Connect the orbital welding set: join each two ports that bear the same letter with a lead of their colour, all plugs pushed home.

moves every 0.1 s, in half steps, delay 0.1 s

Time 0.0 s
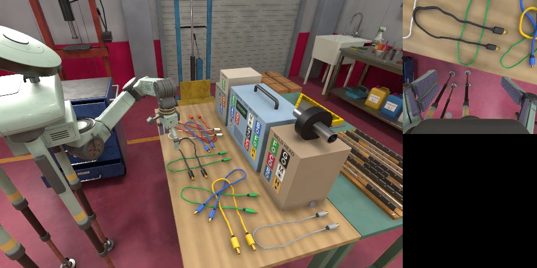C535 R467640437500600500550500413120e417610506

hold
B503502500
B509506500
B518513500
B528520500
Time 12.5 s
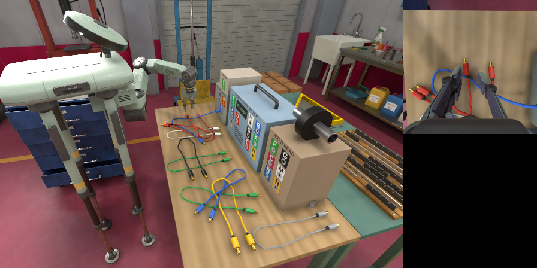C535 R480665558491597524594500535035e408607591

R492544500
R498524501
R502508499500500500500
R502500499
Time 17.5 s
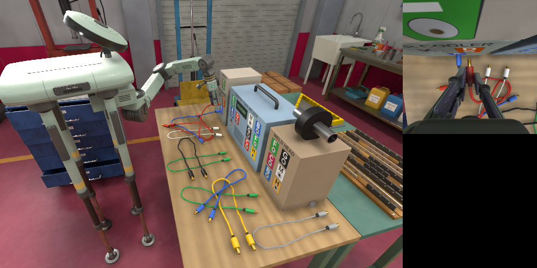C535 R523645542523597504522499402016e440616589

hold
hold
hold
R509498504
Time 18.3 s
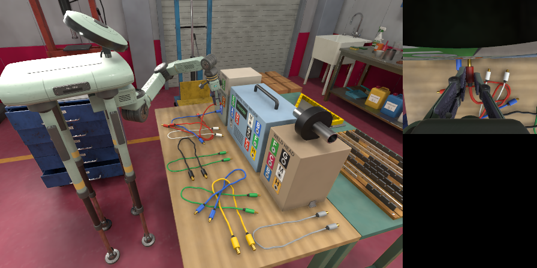C535 R527645543523597505522500402016e443615588

hold
hold
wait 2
R514500505501500498500
R527500507501500496500
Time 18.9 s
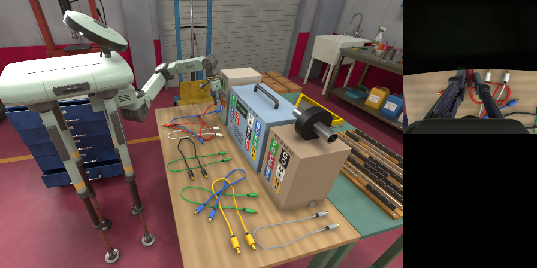C535 R528644543522597505522500402016e443615588

R533500508502500493500
R535502507502498491500
R536502509
R527502507
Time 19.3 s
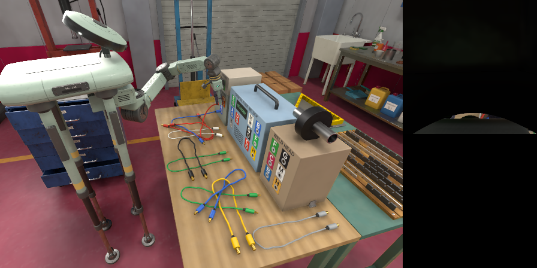C535 R530644544522597506523501403016e445615587

R514500505500502494500
R502500501499502498500
R500498500
hold
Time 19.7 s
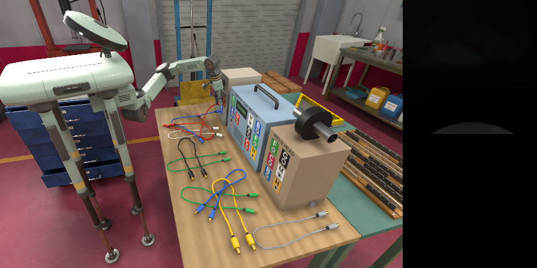C535 R530644544522597506523501403016e445615587

hold
R502500499498502501511
hold
hold
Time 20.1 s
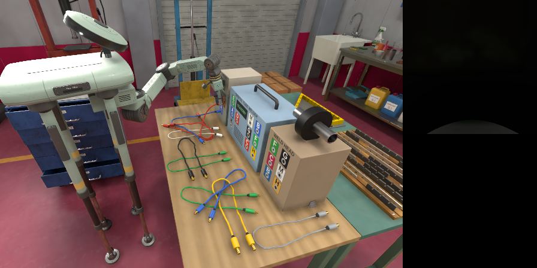C535 R530644544522597505523500403022e445615587

hold
R501500504
hold
R498490501501500498507
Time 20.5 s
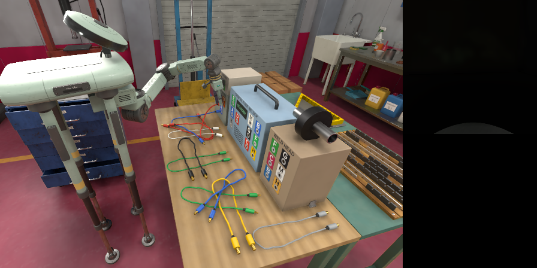C535 R530644544522597505522500403026e445615587

R494470500
R480460495500490500500
R463466493500470500500
R448482491500452500500
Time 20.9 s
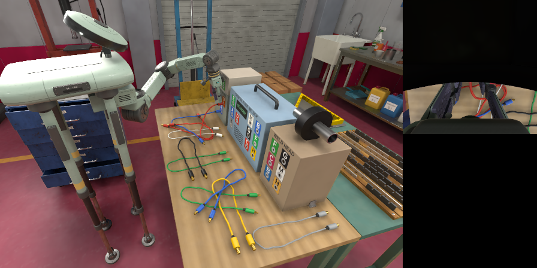C535 R526638543522597507532500405034e442610586

R439494489500442500500
R437504488500436500500
R437510488500432500500
R435516488500432500500
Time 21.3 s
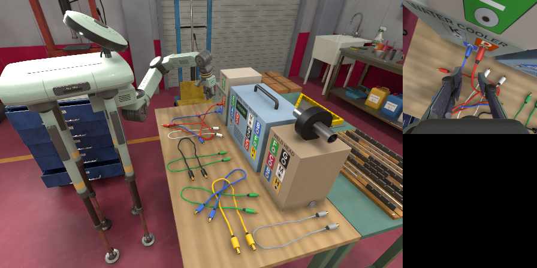C535 R513638541517597517569500428034e435603585

R437518488501432502500
R437520490501432502500
R437522490500432500500e487494499
R437522490500432500500e488500503
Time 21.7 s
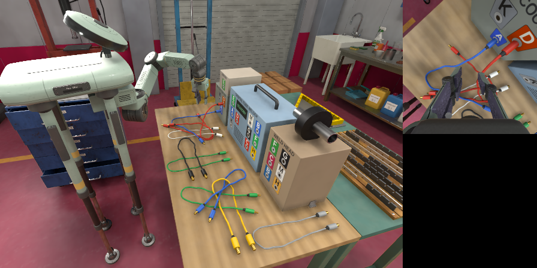C535 R500642538508597523595500468034e429598584

R439522489500432500500
R439522489501430502500e481488497
R440522491501432502500e485502504
R438524492499432502500e479502506
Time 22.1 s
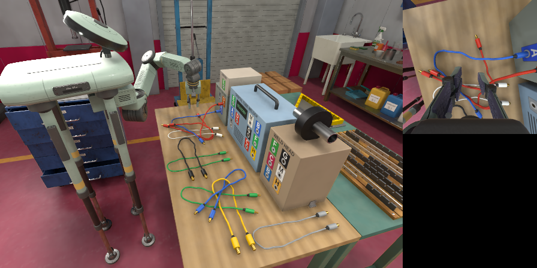C535 R487647536496597525599500517034e426597584

R438522492500432500500e478510510
R437520490500432500500e473506507
R440522491501432502500e470510510
R440522493501432502500e465512509
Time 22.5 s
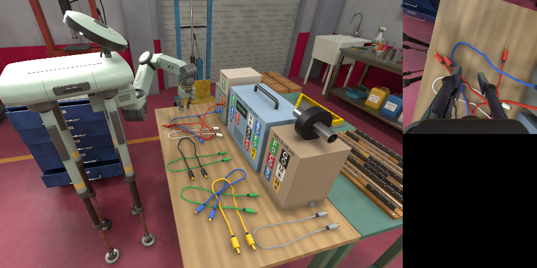C535 R474651534485597520579500561034e420598586

R440524493501432502500e454506506
R445528494500432500500e453512509
R449532495500432500500e456520512
R460544496499436502500e457520511
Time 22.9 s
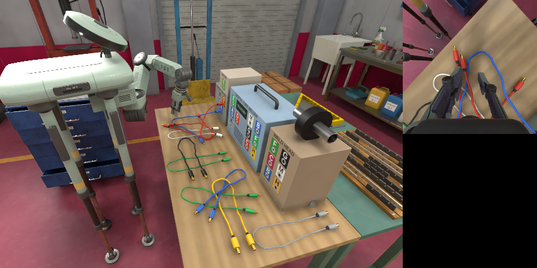C535 R463657533477597511542500591034e410601588

R472558497499444502500e473532515
R487558499500460500500e493542519
R496550499500480500500e502536516
R498532501500494500500
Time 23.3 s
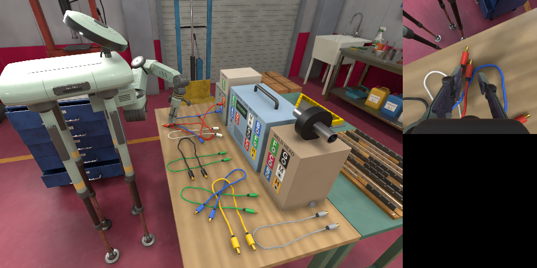C535 R459669533474596503513500599034e407607591

R499516498
R500502500
hold
hold
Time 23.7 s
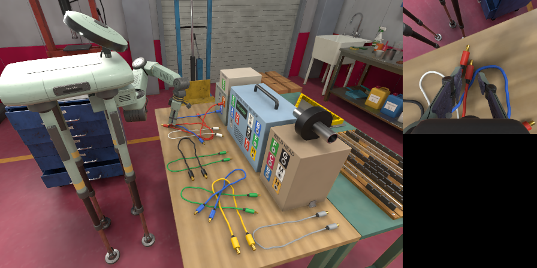C535 R459670533474597503512500599034e407608591

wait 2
R499500502 B499499500
R500500506 B499497500
R498500507 B499496500
R498500509 B499495500
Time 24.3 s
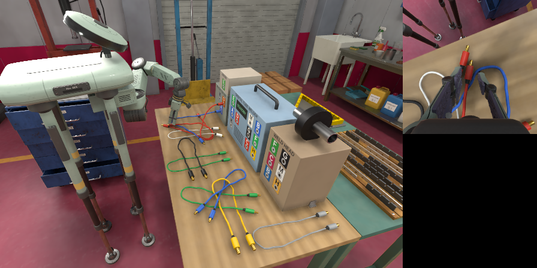C535 R459670533474597503512500599034e406609590

R497500513 B499494500
R496500516 B498492500
R494500516 B498491500
R494500518 B498490500
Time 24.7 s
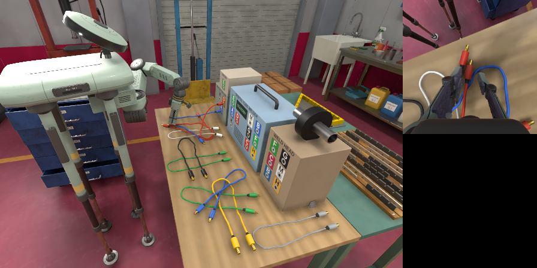C535 R459671533474597503512500599034e404610587

R493500520 B498489500
R494500522 B497488500
R492500525 B496487500
R493500527 B496486500
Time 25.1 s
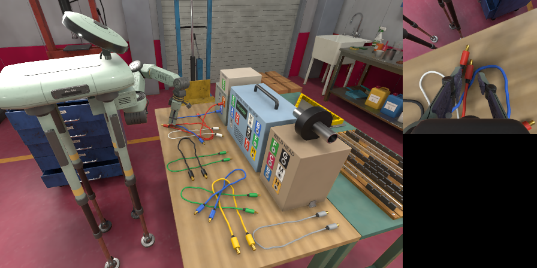C535 R459670533474597503512500599034e400612583

R491500529 B497486500
R491500529 B497485500
R492500531 B497484500
R492500531 B496483500
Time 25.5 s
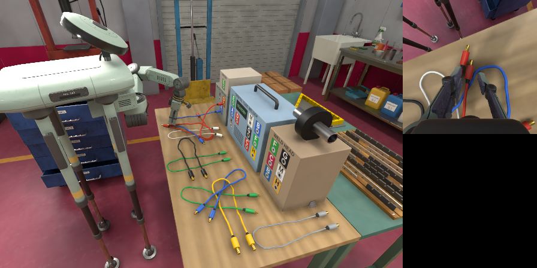C535 R459671533474597503512501599034e396615576

R492500531 B496484500
R490500534 B496483500
R490500534 B496483500
R490500534 B496482500
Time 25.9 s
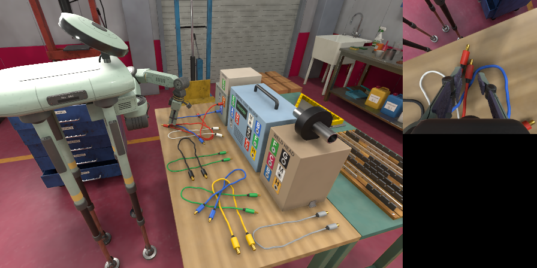C535 R459670533474597503512501599034e393617569

R490500532 B496483500
R490500534 B496483500
R490500534 B496483499
R490500532 B496483499
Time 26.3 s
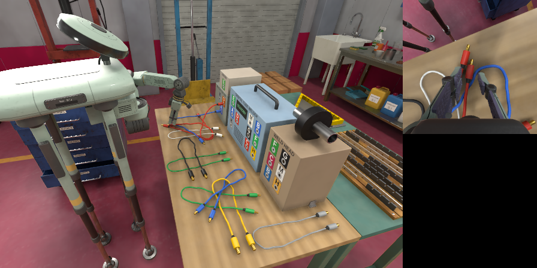C535 R459671533474597503512501599034e390620561

R491500529 B496484500
R492500531 B496484500
R491500529 B496485500
R491500527 B497486500
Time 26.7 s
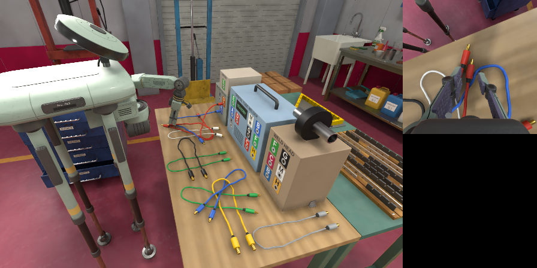C535 R459671532474597503513501599034e388622553

R493500527 B497486500
R495500526 B497487500
R494500522 B497488500
R493500520 B497489500
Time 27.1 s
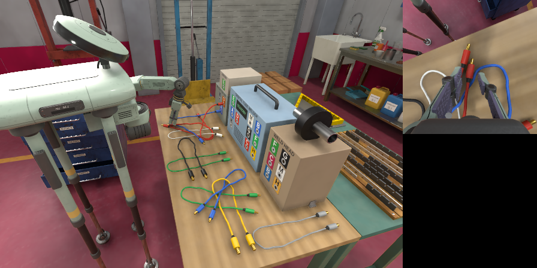C535 R459670532474597503513500599034e387623547

R494500518 B498490500
R496500516 B498491500
R496500516 B498492500
R497500513 B498494500
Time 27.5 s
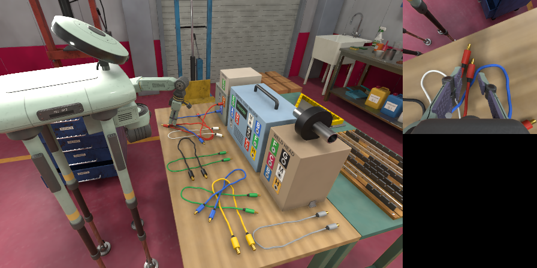C535 R459671532474597503513501599034e386624543

R496500509 B499495500
R498500507 B500496500
R497500505
B500499500
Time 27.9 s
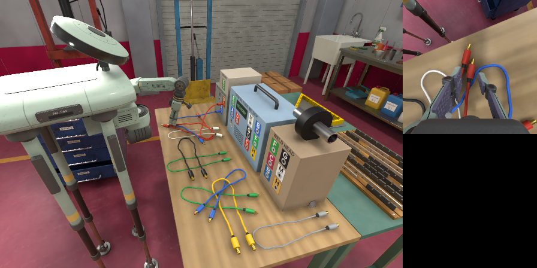C535 R459670532474597503513500599034e386624541

hold
hold
hold
hold
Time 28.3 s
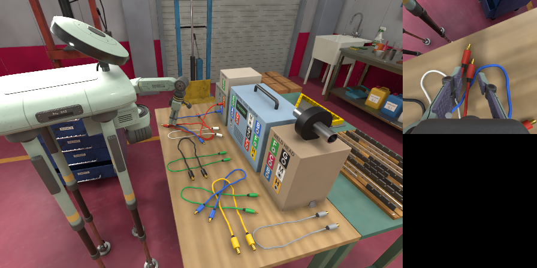C535 R459671532474597503513500599034e386624541

R498500501499508488500e473498484
R497500503498516476500e442498468
R495502505493524467500e422506455
R495508505491526465500e418510447
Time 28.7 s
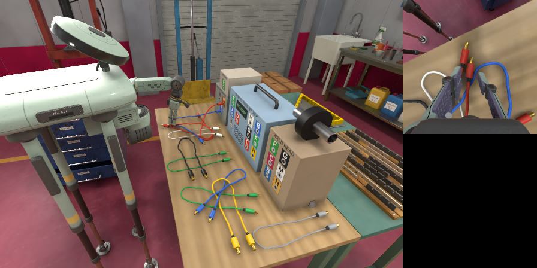C535 R459671532488599503522500597034e377624535

R499522502493518473500e438502454
R500530500496508486466e467504476
R500522500
hold
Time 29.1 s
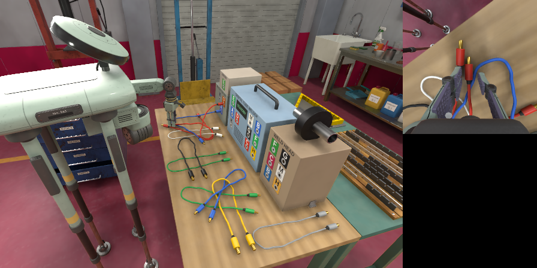C535 R458675532501600500531500595034e368625529

hold
hold
hold
hold
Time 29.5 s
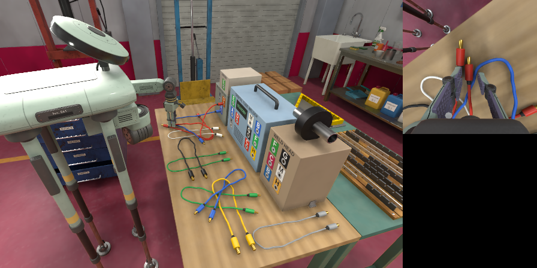C535 R458675532500600499531501595027e369625529

hold
hold
hold
hold
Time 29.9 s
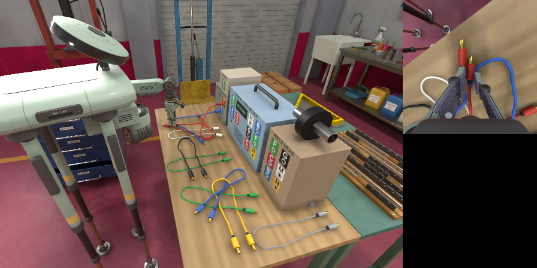C535 R458675532500600500531500595017e369625529

hold
hold
hold
R501506502500500500510
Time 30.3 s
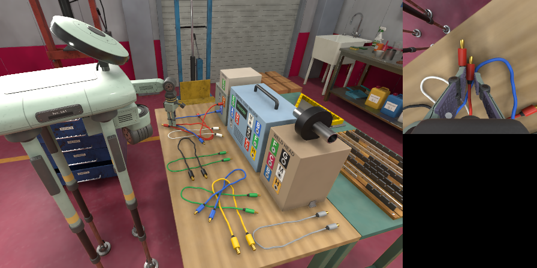C535 R458675532501600500531500595016e368625529

R501506502500500500507
hold
hold
R496506501
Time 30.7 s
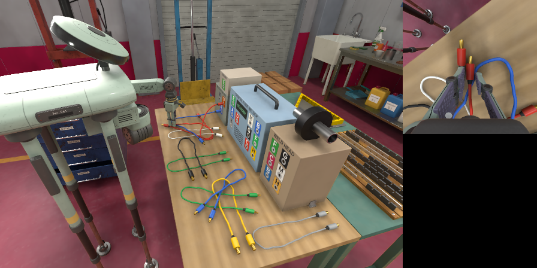C535 R459675533500600499531500595023e369625530

R492508502
R490508503502500499476
hold
hold
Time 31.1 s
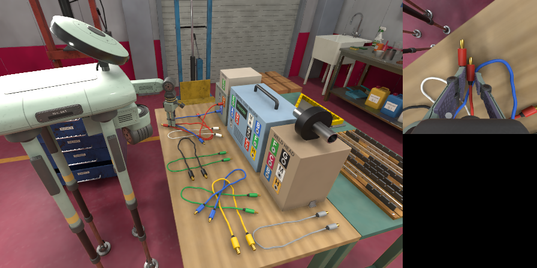C535 R457675533500600500531500595017e368625529

hold
R501506502
hold
hold
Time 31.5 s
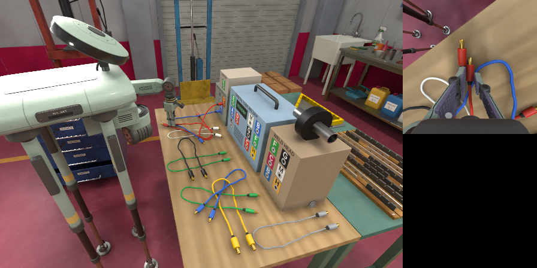C535 R457675533500600500531500595016e368625529

hold
hold
hold
R504486501500504500500
R513464501500510500500
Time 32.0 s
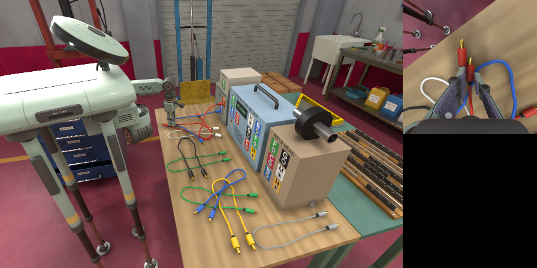C535 R457675533500600500531500595016e368625529

R530440496501526504500
R546426494503542505500
R556422493504552507500
R556420491504554507500
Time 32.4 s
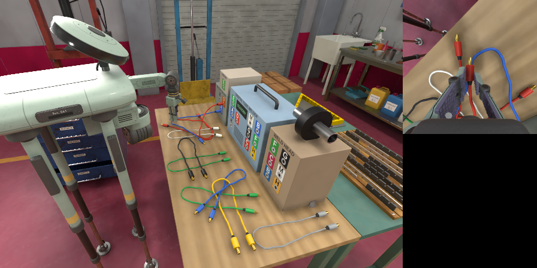C535 R464662532498600502551500586016e379618535

R558418491506556507500
R558420491508556506500
R561420488507558504500
R560424484507558504500
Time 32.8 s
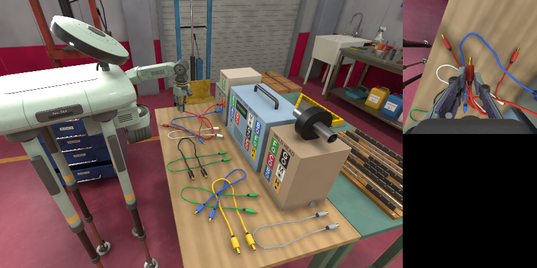C535 R476645530495600507581500559016e396609540

R558428478507560504500
R557432472509562504500
R555440467509560502500e558458491
R554444463508562500500e547450481
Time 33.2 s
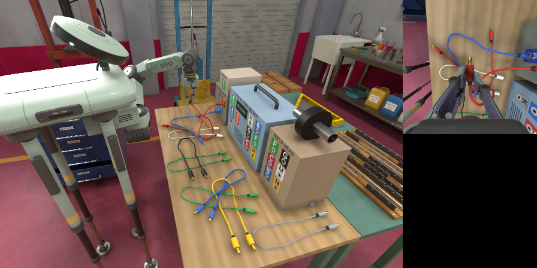C535 R488630526497599515598500519016e411602541

R553450459506560498500e548462485
R552452455506562498500
R552456453506560498500
R551456451505560497500
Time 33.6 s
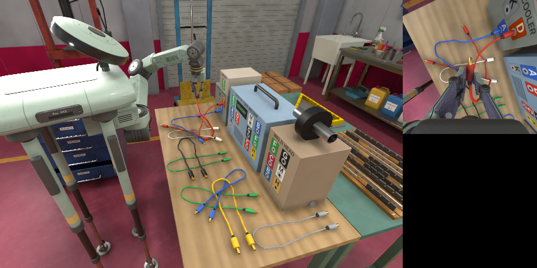C535 R499620517505598520597500476016e423596539

R551458451505562497500
R551464449505560497500
R550492441505552497500
R550524431503544497500
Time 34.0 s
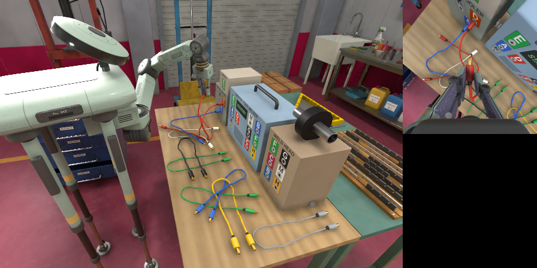C535 R510612506515597519578500437016e436595538

R543554428499534498500
R539568428498528501500
R535576431498524501500
R537576428498522501500
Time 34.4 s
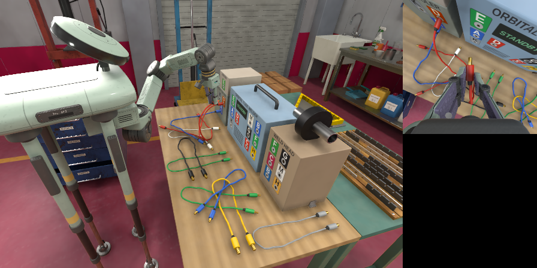C535 R519623492520597516561501421016e447599538

R537576428496522501500e563532496
R537576428496522501500e568536492
R535576429498522501500e565534489
R535574431498522501500
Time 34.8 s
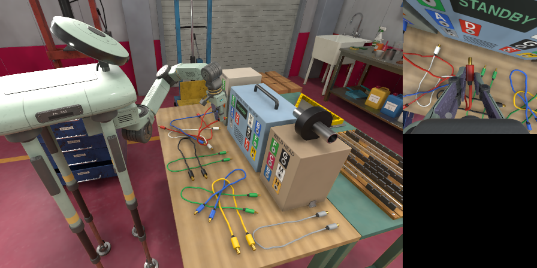C535 R527639477521597511547500412016e460606536

R535574429498522501500
R536574432498522501500
R537570436500520500500
R536560447500516500500
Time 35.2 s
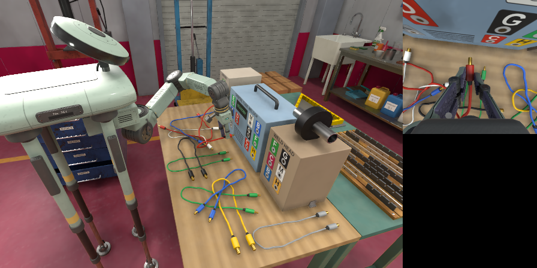C535 R534655462521597508532501405016e474611531

R536544465498512501500
R533526485
R520510499
R506502500499500498500
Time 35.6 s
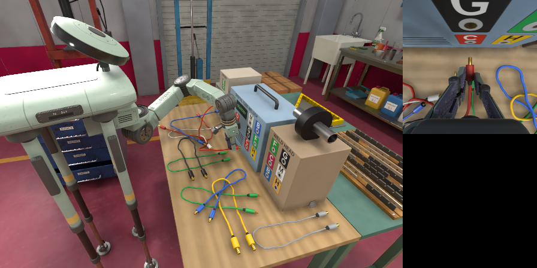C535 R541663456521598506526500403016e480614528

hold
R501498502
hold
hold
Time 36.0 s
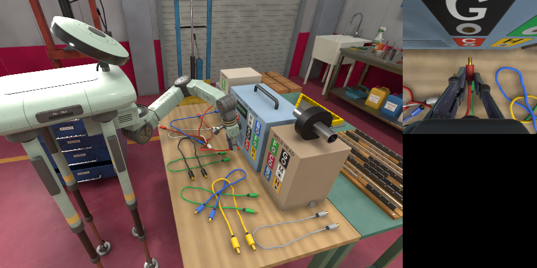C535 R541663456522597506525500403016e480614528

R500500500
hold
R502500499
R511500503
R523500508
R527500509
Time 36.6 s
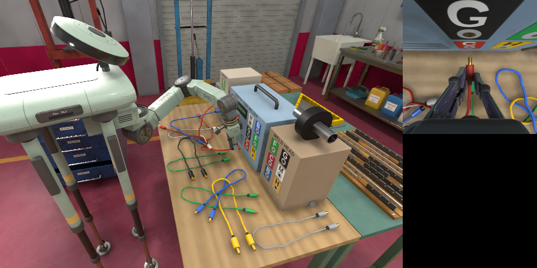C535 R544663457522597506525500403016e480615528

R527500509
R527500507
R524500506
R527500507501500496500
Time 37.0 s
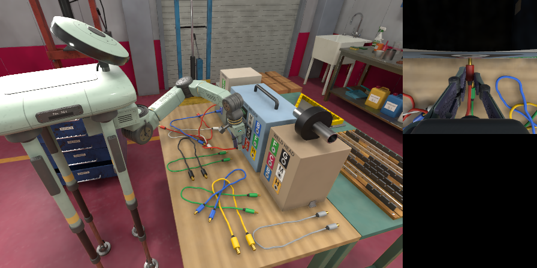C535 R549662458521598506525500403016e482615526

R532502510502500493500
R534502510502498493500
R539502512502498491500
hold
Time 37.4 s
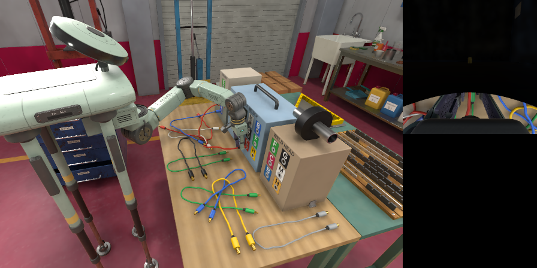C535 R551662459521598506525501403016e483615525

hold
R514502505500498494500
R504500501499498496500
R502500501499498498500
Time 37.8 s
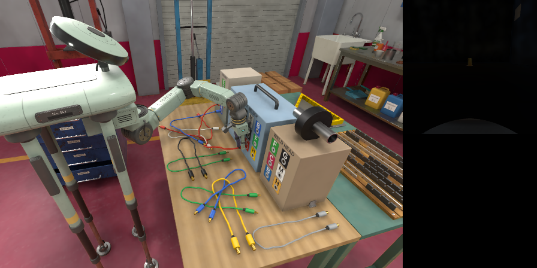C535 R552662459521598506525500403016e483615525

R502500501
hold
hold
R502500501499498498511
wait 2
